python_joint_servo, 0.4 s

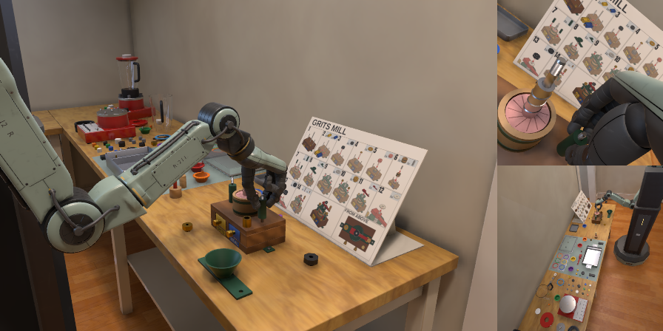R joints -93 14 106 0 -81 3, 32 579 906, -4 4 -100, 0 100 4, 12, tips 19 39 149, 31 70 150, 8 69 149, -14 52 68. Torso joints 662. Base. Camera 815 49 1327, -80 50 -33, 53 85 0
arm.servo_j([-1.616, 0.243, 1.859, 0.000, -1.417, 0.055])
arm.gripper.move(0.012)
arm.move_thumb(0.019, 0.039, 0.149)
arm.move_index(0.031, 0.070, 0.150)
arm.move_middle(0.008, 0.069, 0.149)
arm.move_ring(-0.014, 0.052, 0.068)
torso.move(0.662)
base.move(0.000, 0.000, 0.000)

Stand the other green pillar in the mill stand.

arm.servo_j([-1.615, 0.229, 1.834, 0.001, -1.375, 0.055])
arm.gripper.move(0.000)
arm.move_thumb(0.022, 0.051, 0.145)
arm.move_index(0.029, 0.060, 0.147)
arm.move_middle(0.008, 0.066, 0.148)
arm.move_ring(-0.014, 0.051, 0.068)
